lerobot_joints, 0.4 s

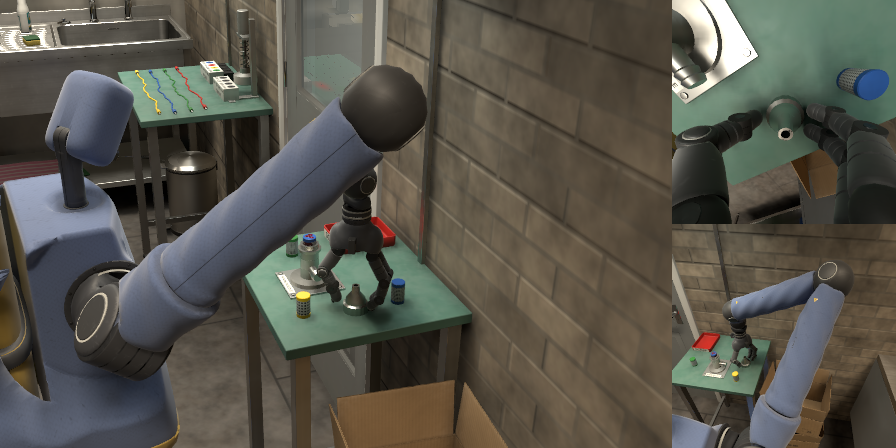R joints 141 25 -125 126 -56 31 -134, 580 -80 914, -1 -2 -100, 77 -63 0, 56, tips 0 -40 176, 15 39 178, -15 39 177. Torso joints 457. Camera -115 -1372 1789, 40 81 -43, 90 -45 1
{"j1.pos": 140.7, "j2.pos": 24.6, "j3.pos": -125.0, "j4.pos": 126.4, "j5.pos": -56.1, "j6.pos": 31.1, "j7.pos": -134.2, "grip.pos": 37, "thumb_x.pos": 0.0, "thumb_y.pos": -40.3, "thumb_z.pos": 175.8, "index_x.pos": 15.2, "index_y.pos": 38.9, "index_z.pos": 177.7, "middle_x.pos": -15.2, "middle_y.pos": 38.6, "middle_z.pos": 177.5, "t1.pos": 457.3}

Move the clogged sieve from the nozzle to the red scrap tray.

{"j1.pos": 145.3, "j2.pos": 24.0, "j3.pos": -122.9, "j4.pos": 124.2, "j5.pos": -58.0, "j6.pos": 37.7, "j7.pos": -134.7, "grip.pos": 39, "thumb_x.pos": 0.0, "thumb_y.pos": -42.2, "thumb_z.pos": 176.8, "index_x.pos": 15.2, "index_y.pos": 40.5, "index_z.pos": 177.7, "middle_x.pos": -15.2, "middle_y.pos": 40.7, "middle_z.pos": 178.5, "t1.pos": 457.1}
